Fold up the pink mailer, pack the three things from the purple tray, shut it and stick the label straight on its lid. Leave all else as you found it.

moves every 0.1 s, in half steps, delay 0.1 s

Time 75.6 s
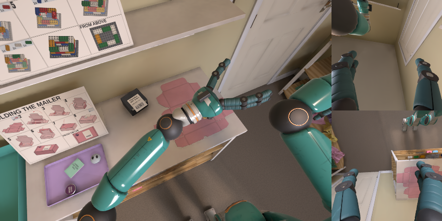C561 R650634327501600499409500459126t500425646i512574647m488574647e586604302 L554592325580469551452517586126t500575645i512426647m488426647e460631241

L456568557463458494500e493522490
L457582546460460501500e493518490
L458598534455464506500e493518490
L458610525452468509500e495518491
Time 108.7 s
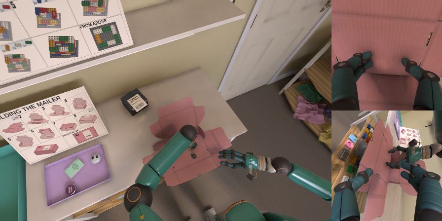C561 R571712292409536519467407519063t500460645i512540646m488540647e688695243 L526723313500600500408500460065t500542645i512460646m488461646e481658254

R444550454514496498500
R446560473 Lt500497500m500503500
R466542489 Lt500497501
R488516497 Lm500503501
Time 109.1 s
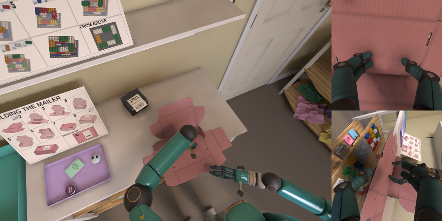C561 R561721283409535520466406509063t500460645i512540646m488540647e679702237 L526723313500600500408500460065t500542645i512459646m488461646e481658254

hold
Li500500501
R497500505 Lm500501500
R483502523 Lt500497500
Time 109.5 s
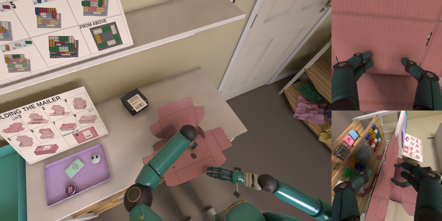C561 R559723282409535520466406509063t500460645i512540646m488540647e678703237 L526723313500600500408500460064t500542646i512459647m488461647e481658254

R468498540
R470478537e462520526
R481454527e468516516 Lt500497500
R485440528 Li500501501m500500501
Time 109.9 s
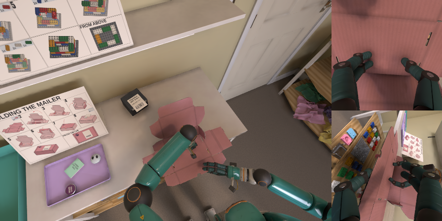C561 R554720289409536520465407509065t500458645i512540646m488540647e671707243 L526723313500600500408500460064t500541646i512459647m488461647e481658254

R482436540t500502501
R477448555 Lt500497500
R472466566t500507501
R473486564t500508500 Li500502501
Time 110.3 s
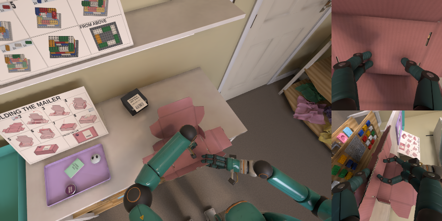C561 R551710296409536520465407510069t500454645i512540646m488540647e666708250 L526723313500600500409500460064t500541646i512459647m488461647e481658254

R477502555t500509500
R483508543t500508500 Lm500499500
R489512528t500505500
Rt500502500 Li500503500
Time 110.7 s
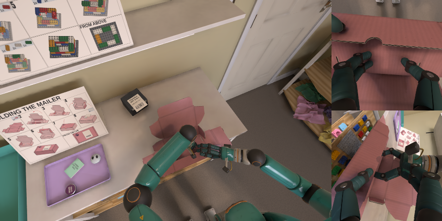C561 R546708307409536520466407510061t500462646i512540646m488540647e662707261 L526723313500600500409500459064t500541645i512459647m488461647e481658254

R502504501t500499500
R521496472e518504466 Lm500499500
R541492444t500497500
R548506443501492498500t500496500 Li500504500
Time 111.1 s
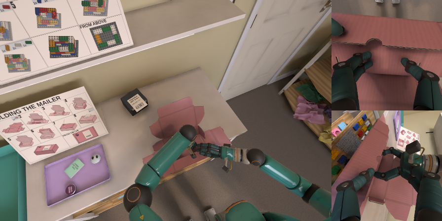C561 R549708303409536520466407510059t500464645i512540646m488540647e665707255 L526723313500600500409500459064t500541645i512459646m488461646e481658254

R546522462500482500500t500496500
R546524486500472500500
R548522505498466499500e570424567 Li500505501
R548518515498466499500e549432562 Lm500498501
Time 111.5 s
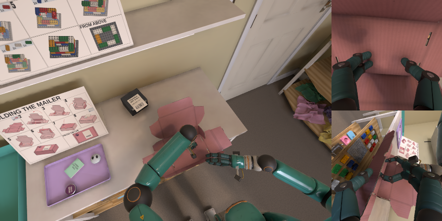C561 R558711296407536509464407505063t500460645i512540646m488540647e678699258 L526723313500600500409500459064t500541645i512459646m488461646e481658254

R544514518498466499500 Li500505501
R538512522500464500500
R532510526500464500500
R530510527500464500500 Li500506500
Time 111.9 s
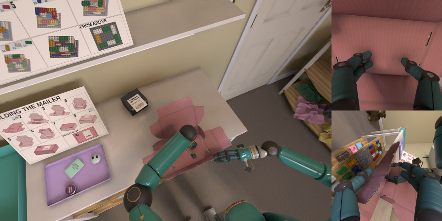C561 R569714300408537485464407497064t500459645i512540646m488540647e684689268 L526723313500600500409500459064t500541645i512459647m488461647e481658254

R526508525499466502500 Lm500497500
R515504516497478501500
R504502506 Li500506501
R499502502501500498500
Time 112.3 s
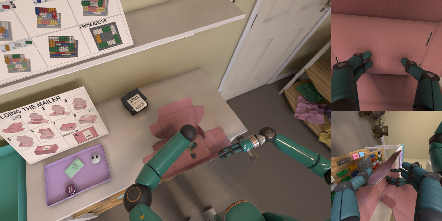C561 R574715304413535465466406490064t500459645i512540646m488540647e680688275 L526723313500600500409500459064t500541645i512459646m488461646e481658254

Li500507501
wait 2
Lt500496501
hold
R498502499
